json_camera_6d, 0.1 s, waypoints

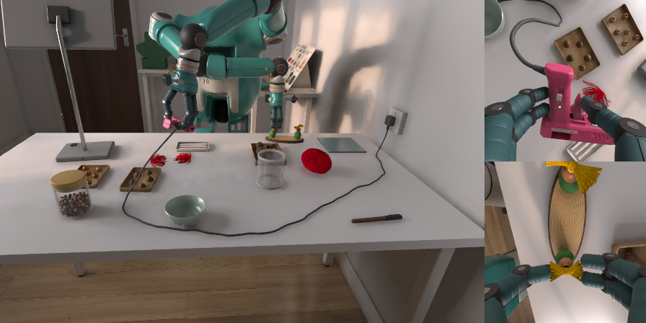R 130 -142 1212, -3 90 42, 5 43 -90, 32, tips 0 -24 128, 12 25 130, -12 25 130. L -194 -118 865, -27 91 31, -82 -39 42, 36, tips 0 27 146, 12 -27 147, -12 -27 147. Base. Camera 452, 3 -90 -43
{"right": {"position": [0.130, -0.142, 1.212], "rotation": [0.998, 0.011, 0.057, 0.047, 0.426, -0.904], "gripper": 0.032, "thumb": [0.000, -0.024, 0.128], "index": [0.012, 0.025, 0.130], "middle": [-0.012, 0.025, 0.130]}, "left": {"position": [-0.194, -0.118, 0.865], "rotation": [-0.508, 0.143, -0.850, -0.818, -0.390, 0.423], "gripper": 0.036, "thumb": [0.000, 0.027, 0.146], "index": [0.012, -0.027, 0.147], "middle": [-0.012, -0.027, 0.147]}, "base": [0.000, 0.000, 0.000]}

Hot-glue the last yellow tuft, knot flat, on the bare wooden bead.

{"right": {"position": [0.130, -0.140, 1.213], "rotation": [0.999, 0.009, 0.054, 0.045, 0.424, -0.905], "gripper": 0.018, "thumb": [0.000, -0.022, 0.127], "index": [0.012, 0.023, 0.130], "middle": [-0.012, 0.022, 0.129]}, "left": {"position": [-0.194, -0.118, 0.866], "rotation": [-0.507, 0.144, -0.850, -0.818, -0.391, 0.422], "gripper": 0.021, "thumb": [0.000, 0.018, 0.144], "index": [0.012, -0.020, 0.146], "middle": [-0.012, -0.020, 0.146]}, "base": [0.000, 0.000, 0.000]}
